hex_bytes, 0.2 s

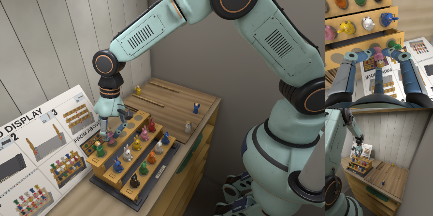R -182 469 442, -13 97 -22, -93 -20 -32, 18, tips 0 -18 147, 14 8 146, -15 9 147. Base. Camera 643, 0 62 78, 100 0 0

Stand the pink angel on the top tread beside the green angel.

8077F282B8427A37F7F9E800800800800800800800800800800800800
